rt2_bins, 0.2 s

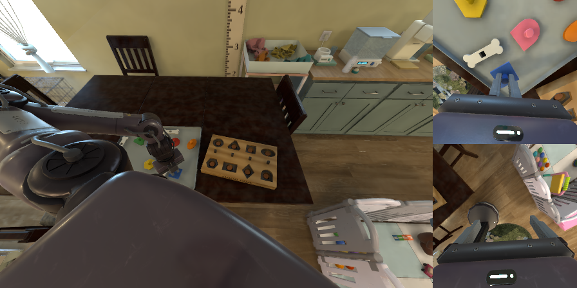R 430 -408 301, 0 0 -100, 0 -100 0, 110. L 229 354 58, 0 0 -100, 96 -29 0, 14. Base. Head 35 55. Camera 113 42 669, 47 33 -82, 57 -82 0

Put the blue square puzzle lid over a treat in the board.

0 128 128 128 128 128 128 0 146 116 150 128 128 128 230 128 128 128 128 128
